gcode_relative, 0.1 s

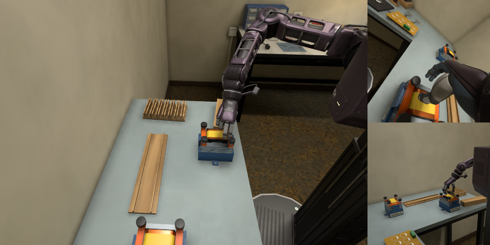R 416 83 144, 0 0 -100, -5 100 0, 39, tips 12 14 104, 19 66 106, 5 65 106, -8 34 56, -18 33 50. Base. Camera 382 652 662, 25 -71 -66, -94 -34 1

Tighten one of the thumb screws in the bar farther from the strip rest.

G91 G1 X-6.0 Y1.7 Z-0.2 A-0.3 B0.0 C5.4 S39.2
